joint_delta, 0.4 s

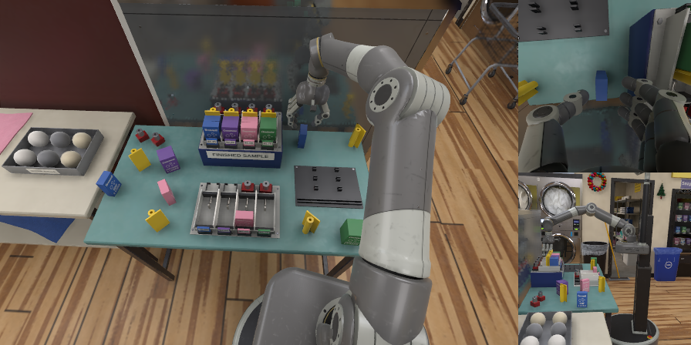R joints -1 58 28 61 -45 78 -92, 743 193 1010, -2 5 -100, -10 99 5, 54, tips 0 -40 176, 30 37 178, 0 37 178, -30 37 178. Torso joints 847. Base. Head 15 56. Camera 9 176 1704, 54 15 -83, 27 -96 0

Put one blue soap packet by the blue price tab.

R497533496477496483479501t500501500i500499500m500500500r500500500 B500500500
